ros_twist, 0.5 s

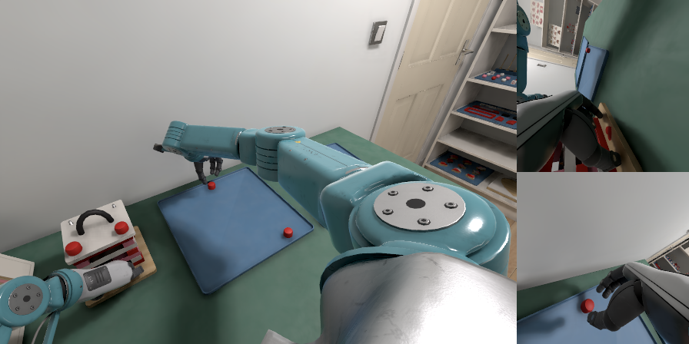R 584 -537 60, 0 0 -100, 6 -100 0, 36, tips 15 21 124, 24 73 125, 6 73 125. L 540 -167 23, 46 -22 -86, 40 92 -2, 46, tips 10 -5 123, 13 -89 125, 6 -43 73. Base. Head -59 37. Camera 119 -74 558, 41 -68 -60, -86 -52 0

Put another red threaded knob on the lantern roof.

right_twist: {linear: {x: 0.002, y: -0.004, z: -0.001}, angular: {x: 0.01, y: -0.01, z: -0.04}}
right_gripper: {position: 0.036}
right_thumb: {thumb_x: 0.000, thumb_y: 0.000, thumb_z: 0.000}
right_index: {index_x: 0.000, index_y: 0.000, index_z: 0.000}
right_middle: {middle_x: 0.000, middle_y: 0.000, middle_z: 0.000}
left_twist: {linear: {x: 0.000, y: 0.000, z: 0.000}, angular: {x: 0.00, y: 0.00, z: 0.00}}
left_gripper: {position: 0.045}
left_thumb: {thumb_x: 0.000, thumb_y: 0.000, thumb_z: 0.000}
left_index: {index_x: 0.000, index_y: 0.000, index_z: 0.000}
left_middle: {middle_x: 0.000, middle_y: 0.000, middle_z: 0.000}
cmd_vel: {linear: {x: 0.000, y: 0.000}, angular: {z: 0.000}}
head: {pan: 0.00, tilt: 0.00}
